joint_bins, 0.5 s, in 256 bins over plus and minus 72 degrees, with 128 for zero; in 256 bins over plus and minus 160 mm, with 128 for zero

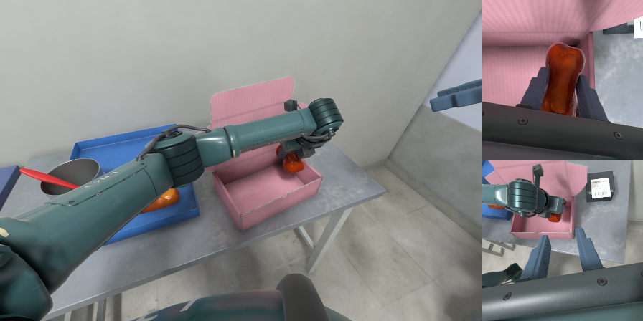R joints 57 43 -10 106 -93 99 -11, 494 -229 375, 44 63 -65, 82 -57 -1, 34. L joints 73 -3 -74 60 -143 93 85, 605 -12 125, 44 22 -87, 46 -89 1, 38. Torso joints 416. Base. Camera 110 19 530, 72 17 -68, 23 -97 0

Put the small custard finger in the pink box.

128 128 128 128 128 128 128 79 127 128 127 128 127 126 129 88 128 128 128 128
